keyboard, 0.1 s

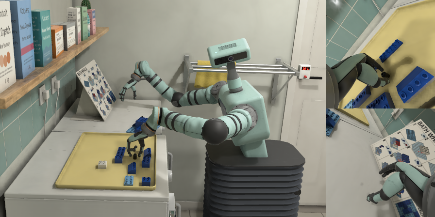R -183 601 2106, 1 100 0, -85 1 -53, 64, tips 13 1 104, 18 78 105, 3 78 105. L -96 651 1429, 0 100 0, 100 0 2, 13, tips 13 -22 105, 13 -58 105, 5 -37 62. Base. Camera 1527, 1 30 95, 100 -4 0

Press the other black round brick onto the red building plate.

L> x7 thumb 0 -1 0 index 0 1 0
